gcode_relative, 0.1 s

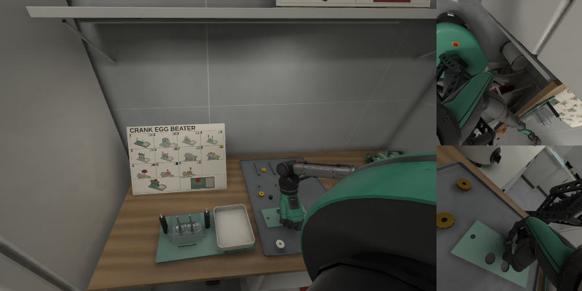R 229 -477 876, 12 -6 -99, -89 43 -13, 0, tips 18 34 106, 20 54 108, 6 44 69, -10 40 61, -21 40 55. L 275 231 834, 37 -91 18, -12 15 98, 96, tips 15 12 123, 21 -106 124, 4 -106 125, -13 -107 122, -28 -104 102. Base. Head -34 36. Camera 74 -49 1502, 67 -45 -59, -56 -83 0

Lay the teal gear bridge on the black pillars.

T1 M100 (middle) 0.0 0.0 -1.1
